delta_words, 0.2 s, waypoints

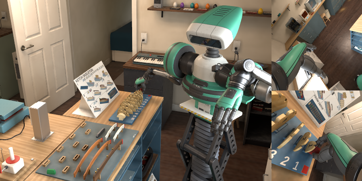R 30 1023 2223, 8 97 24, -94 -1 34, 21, tips 15 27 124, 23 62 126, 6 62 125, -10 43 56, -22 42 51. L 310 588 993, 1 100 0, 65 -1 76, 96, tips 15 12 123, 21 -106 124, 4 -106 125, -12 -107 122, -28 -104 102. Base. Camera 1074, 0 42 91, 100 1 0

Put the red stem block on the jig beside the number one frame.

R right 0 tipaway 0 open 2t500498500i500501500m500501500r500500500l500500500 L left 1 B500500500
